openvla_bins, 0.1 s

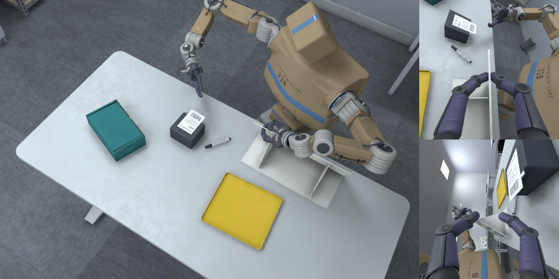R -40 -217 1844, 27 86 -44, -7 47 88, 35, tips 0 -26 146, 0 25 147. L 221 -42 1626, -44 -27 86, 48 -88 -3, 0, tips 0 8 146, 0 -6 147. Base. Camera 1602, 5 -52 -85

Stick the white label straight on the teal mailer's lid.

128 128 128 128 128 128 69 128 128 128 128 128 128 123 127 129 128 128 128 0 128 128 128 128 128 128 128 128 128
